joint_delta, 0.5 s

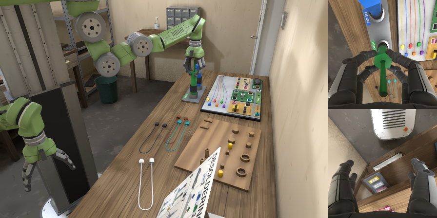R joints -15 -56 58 111 119 150 48, 272 -146 842, 0 0 -100, 9 100 0, 126, tips 18 -74 147, 18 74 147, -18 74 147, -18 -74 147. L joints 72 14 84 9 129 136 -110, 231 680 964, 0 0 -100, 97 24 0, 20, tips 21 15 145, 18 -21 146, -18 -13 144, -18 18 146. Torso joints 679. Base. Camera 959 -232 1427, -63 58 -51, 69 72 -3

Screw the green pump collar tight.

R499500502499499501500500 L500502496499502496495504t499502500i500498500m500498500r500502500 B500500500
